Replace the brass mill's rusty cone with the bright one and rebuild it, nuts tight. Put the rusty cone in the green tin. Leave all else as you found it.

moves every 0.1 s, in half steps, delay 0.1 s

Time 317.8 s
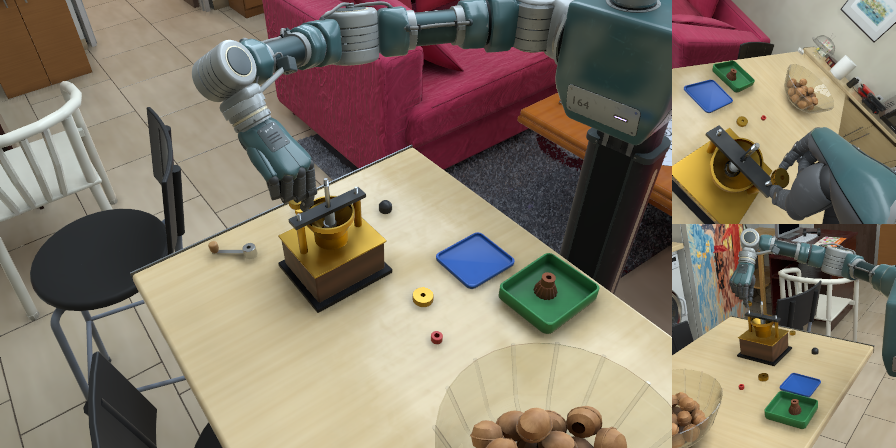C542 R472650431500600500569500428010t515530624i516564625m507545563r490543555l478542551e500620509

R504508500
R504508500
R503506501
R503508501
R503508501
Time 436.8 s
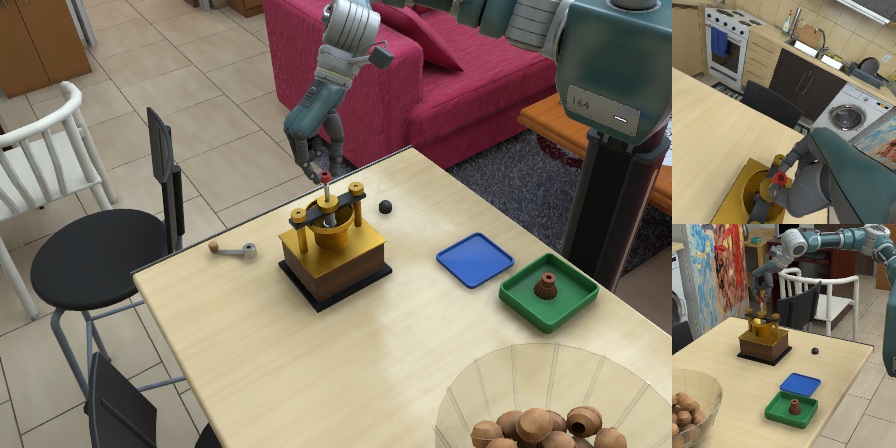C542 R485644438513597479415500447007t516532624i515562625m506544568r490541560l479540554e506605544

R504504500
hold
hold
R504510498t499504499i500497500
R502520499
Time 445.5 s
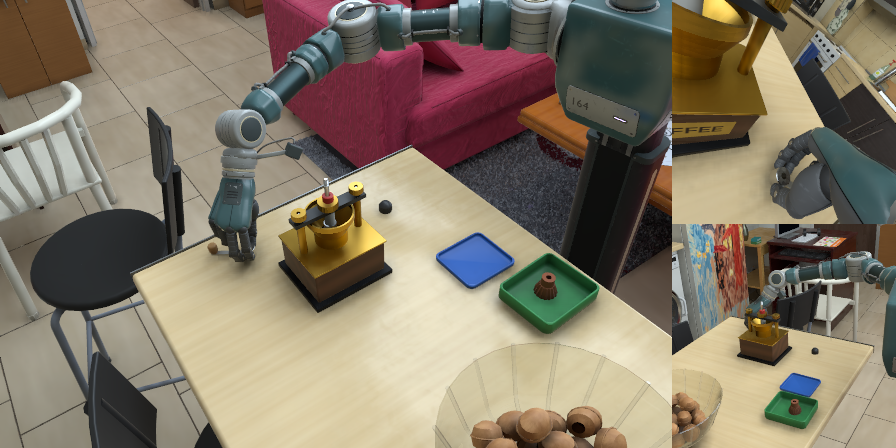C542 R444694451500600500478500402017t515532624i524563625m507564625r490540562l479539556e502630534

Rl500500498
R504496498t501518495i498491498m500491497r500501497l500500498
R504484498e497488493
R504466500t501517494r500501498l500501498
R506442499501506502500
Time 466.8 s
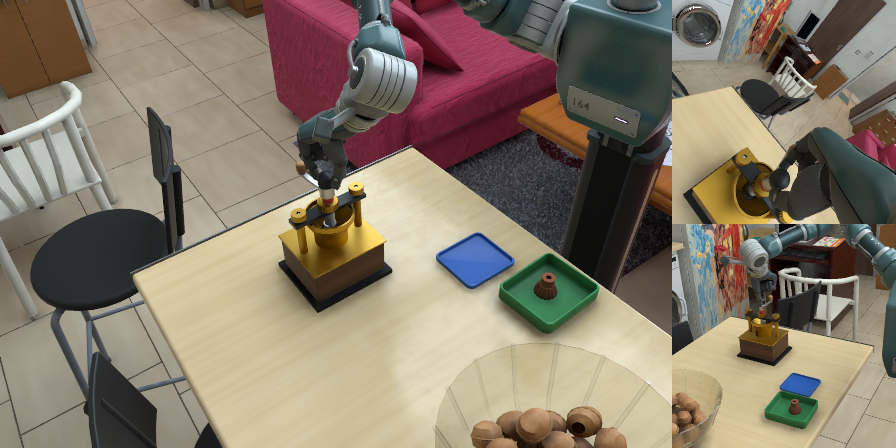C542 R485646438500600500421500561014t515527625i515566625m506545563r490543556l478542551e512581503

R503498501500402500500t500493500i500506500m500498503r500498504l500498502e490506586
R503498503500394500500t500495500m500499506r500499503l501498503
R503498501500392500500m500500506r500498507l501498505
R502500499499392498500m500500506l500500504e491542598
R502500499499396498500m500500505r500500504l500500502
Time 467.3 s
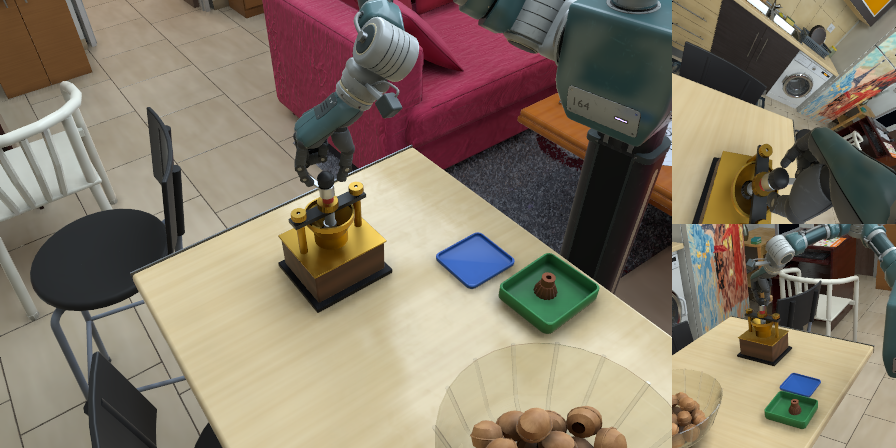C542 R485646439500600500403500475022t515521625i515572625m507544569r490541561l479539555e509584525

R502500499500400500500m500500502r500500502l500500502
R503500501500404500500m500500502r500500502e498542554
R502498499499410498500l500500502
R504498498498412496500
R503500497499410498500m500500501r500500501l501500501e480564500
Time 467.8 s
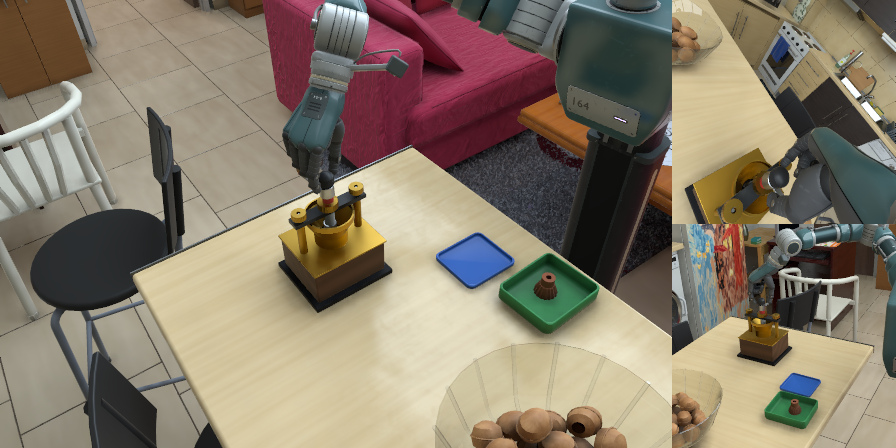C542 R485646439500600501457501410022t515521625i515572625m507544573r490541565l478539558e508595541

R504500498497408499500e474576481
R503502501499404498500t500504499i500498499
R504500500499398498500t501509499i501492499m500500499r500500499l500500499
R505498498498392501500t500505500i500496500m500500501r500499500l500500501
R505498498498392501500t500503500i500492500l500500501
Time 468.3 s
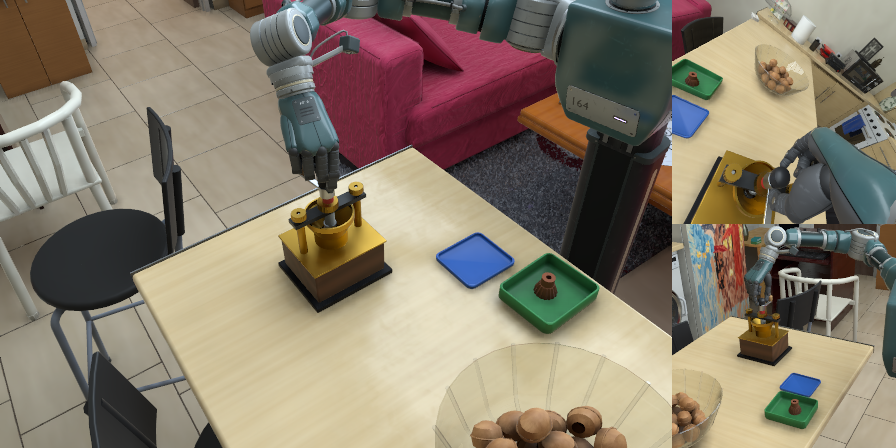C542 R484646439500600501541500409015t515526624i516568625m507544573r490541565l479539559e503609535

R504498498500406500500t499500500i499497500
R504500500500432500500i500501500
R504500500500466500500t500506499i501496499m500500499r500500499l500500499
R503498503500504500500t501513497i502489497m500500497r500500497l500500497e500494500
R503498501503542501500t501517495i502485495l501500497e504490538
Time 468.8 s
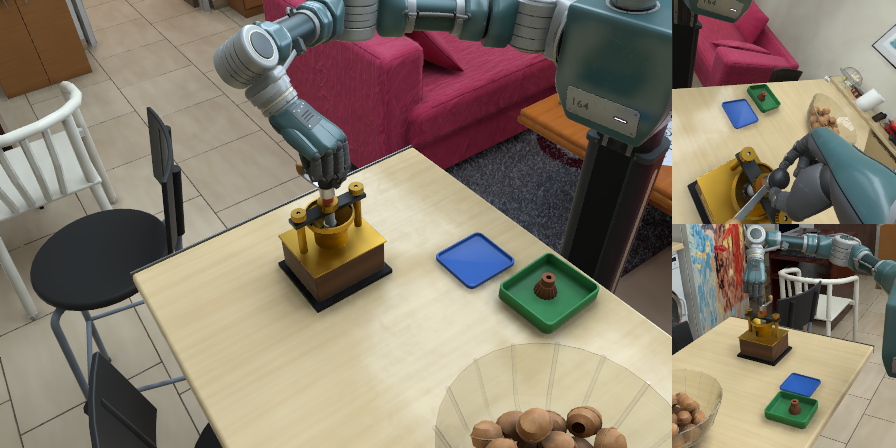C542 R484646438500600499585499448012t515528624i516565625m507544574r490540565l479539559e500612517

R503500501501576502500i502487496m500500497r500500497
R503500501501598502500t503516496i502485496m500500497r500500497l501501498
R503498501501606502500m500500497l501500498
R503500501501606502500i502485495m500500497r500500497l500500498e518482571
R503500501499600503500i502484495m500500497r500500497l500500498
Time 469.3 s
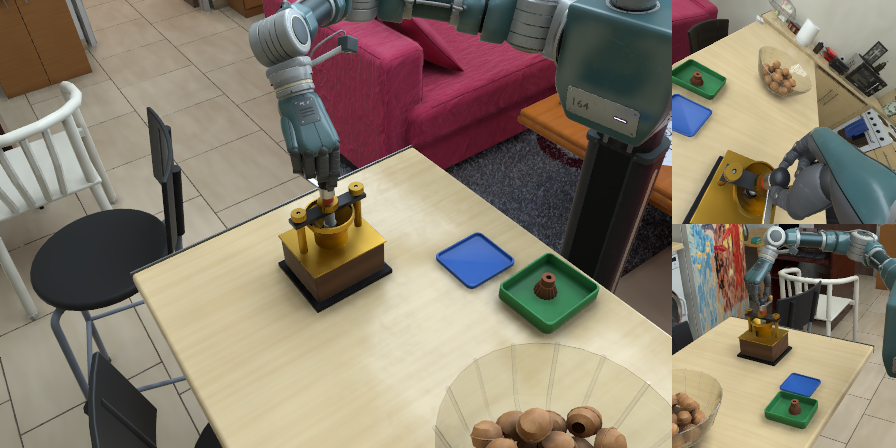C542 R484646439500600501526501404009t514530624i516564625m507544569r490540561l479540555e502610534

R503500501498594501500
R502500499498590501500m500500497r500501498l500501498
R502500499501590502500e506466495
R503500501501594502500i502485495m500500497r500501498l500501498
R504500500501600502500
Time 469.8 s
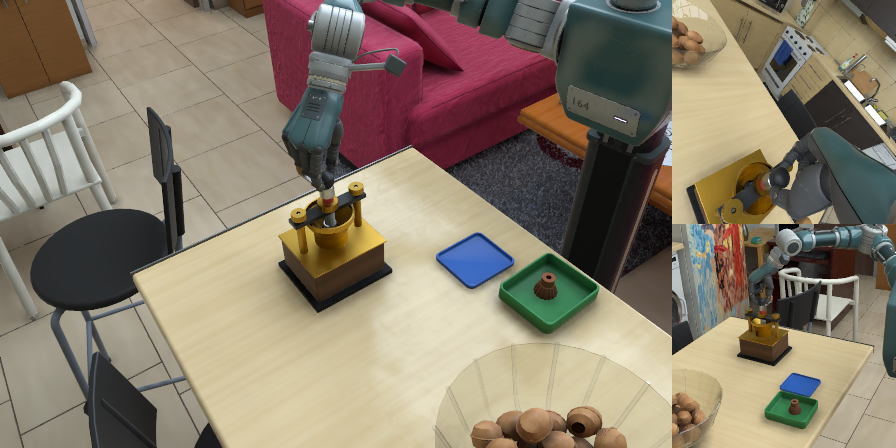C542 R485646439500600500446500416010t515530624i516564625m507544565r490540558l479541552e506603542

R504500498501604502500
R504500498501608502500m500501499r499502499l500501499e496458417
R504498498501610502500
R504498498500610500500
R504500498500608500500e505478399
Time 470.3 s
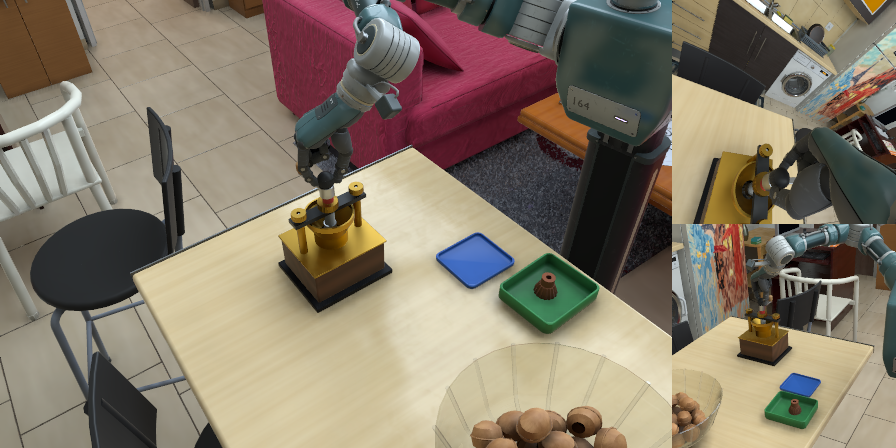C542 R485646438500600500400500496010t515530624i515564625m507545563r490542556l478542551e505593525

R504500498500606500500e517466400
R504498498501590502500t501508498i501493498e523462415
R504498500501566502500t501500500i500500501e519474439
Rt501499500i500501500
R503498501499492498500t501498500i500501500e504492500
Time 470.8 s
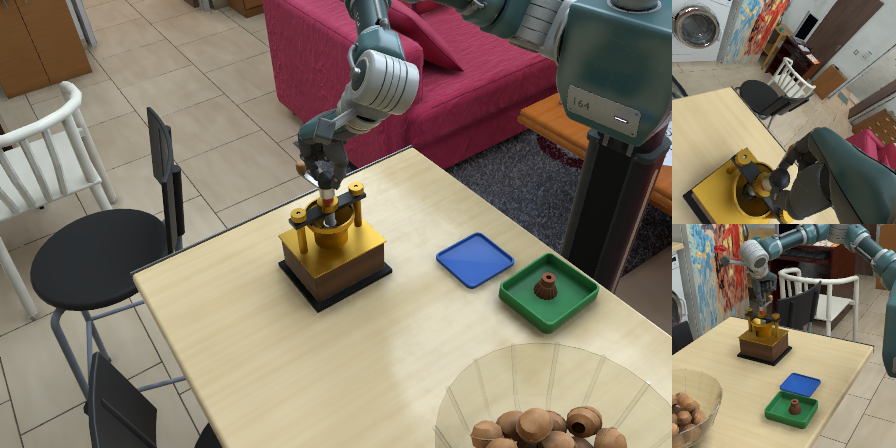C542 R485646438499600500426499567012t514528624i515565626m507545563r490542556l478542551e509586503

R503498501501454497500t501498500i500502499e499494533
R503498501501422497500t501498500i500502500
R503500501499402498500t500494500i500505500m500499504r500500503l500498503e490508586
R503500501500394500500t500495500m500499506r500499504l500499503
R502498499500392500500i500504500m500500506r500498507l501498506
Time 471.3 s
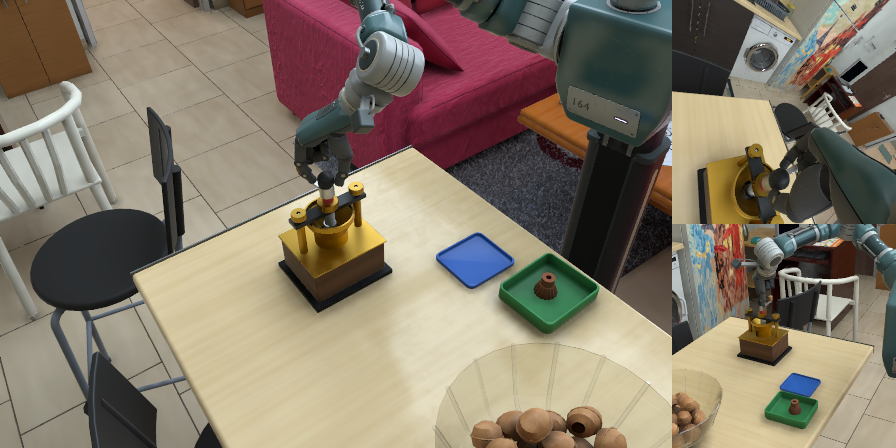C542 R484646439501600500401500514019t515523625i515569625m507544565r490542558l478541552e508585515

R504500498499392498500m499500506l501500504e495540596
R502502499499394498500m499500506r500500504l500500503
R504500498497398499500r500500502l500500502
R502498499497402499500m500500502r500500502e500542555
R502498499497408499500m500500501
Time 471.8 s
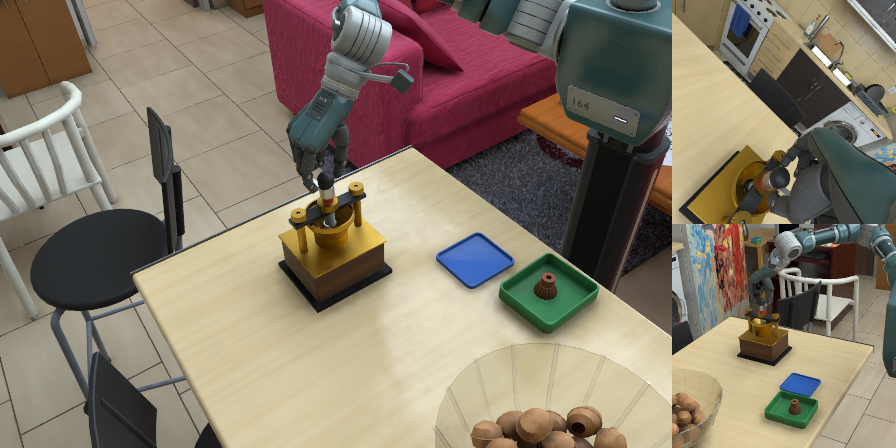C542 R485646439500600501431501428022t515521624i515573625m506544574r490541564l478540558e507595537

R504500498499412498500r500500501l501500501
R504500498499410498500r500500501e486550498
R504498498497406499500l500499501e478570479
R503500501499402498500l500499501
R503500501499396498500
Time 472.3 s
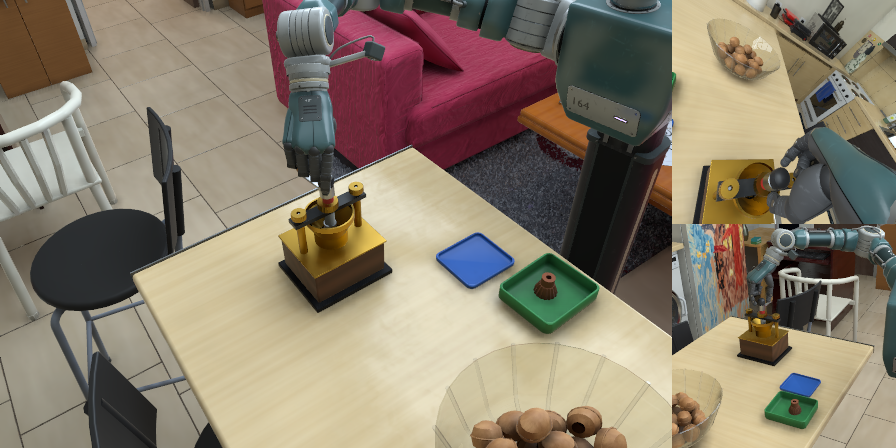C542 R485646439500600500507500400022t515521624i515573625m506543574r490540566l479539559e504607540

R505498498497394499500t500501500
R505498498498394501500t500506499i500496499m500500499r500500499l500500499
R505498498500408500500t500503500i500499500m500500501r500499500l501500500
R504498498500434500500t500507500i500494500r500500501
R504500500500462500500t500503501i500491501m500500501r500500501
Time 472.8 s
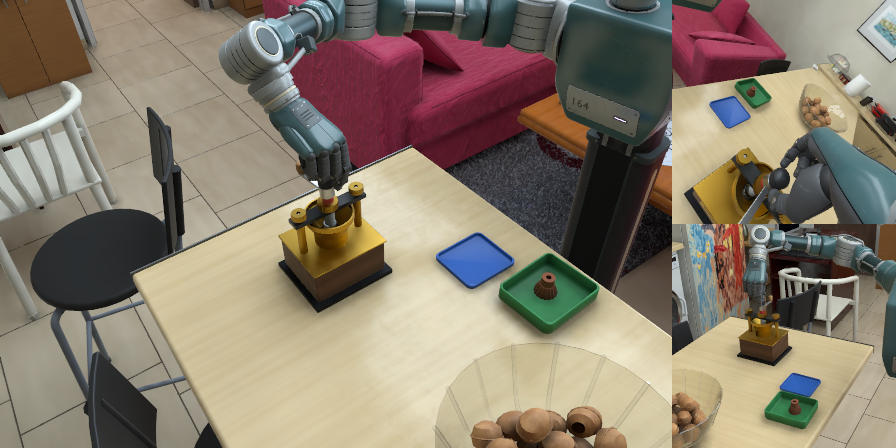C542 R485646438501600500582499442018t515525624i516571625m506543574r490540566l479539559e500613520

R503500503501484502500t500504500
Rt500499500i500496500
Rt500505499i500496499m500500499r500500499
Rt501512497i501490497m500500497r500500497l500500498
Rt501518495i502484495l500500497
